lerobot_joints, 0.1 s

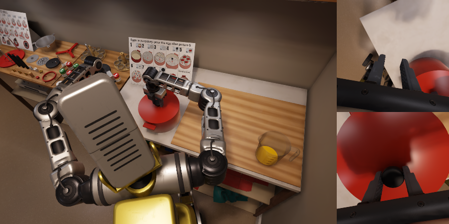R joints 83 17 -79 75 -99 97 96, 511 -58 130, 1 0 -100, -62 -79 0, 38. L joints 108 24 -110 60 110 -88 -122, 570 184 203, 0 0 -100, 42 -91 0, 30. Torso joints 381. Base. Camera -163 -129 964, 59 2 -81, -12 -99 -12
{"right_j1.pos": 83.5, "right_j2.pos": 16.5, "right_j3.pos": -79.0, "right_j4.pos": 75.1, "right_j5.pos": -98.8, "right_j6.pos": 97.2, "right_j7.pos": 95.6, "right_grip.pos": 35, "left_j1.pos": 107.9, "left_j2.pos": 23.7, "left_j3.pos": -109.7, "left_j4.pos": 59.9, "left_j5.pos": 110.2, "left_j6.pos": -88.0, "left_j7.pos": -122.2, "left_grip.pos": 27, "t1.pos": 381.2, "forward.pos": 0.0, "left.pos": 0.0, "turn_left.pos": 0.0}

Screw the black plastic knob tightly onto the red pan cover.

{"right_j1.pos": 82.4, "right_j2.pos": 16.1, "right_j3.pos": -78.3, "right_j4.pos": 74.2, "right_j5.pos": -99.6, "right_j6.pos": 97.6, "right_j7.pos": 119.5, "right_grip.pos": 26, "left_j1.pos": 107.8, "left_j2.pos": 23.5, "left_j3.pos": -109.7, "left_j4.pos": 59.5, "left_j5.pos": 110.2, "left_j6.pos": -88.1, "left_j7.pos": -122.5, "left_grip.pos": 27, "t1.pos": 380.9, "forward.pos": 0.0, "left.pos": 0.0, "turn_left.pos": 0.0}
